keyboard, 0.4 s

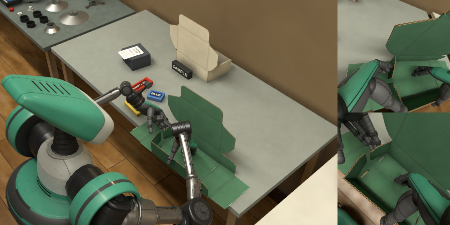R 44 1248 1088, -29 94 -19, 55 32 77, 96, tips 16 -9 123, 21 105 124, 4 106 125, -13 107 121, -28 103 103. L -26 1209 1206, 32 57 -76, -64 -46 -62, 96, tips 15 12 123, 20 -111 122, 4 -107 125, -12 -107 122, -28 -104 102. Base. Camera 2066, 1 68 73, 100 -1 0

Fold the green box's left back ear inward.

R> x1 L> d49 r5 s29 i2 l2 index 0 2 1
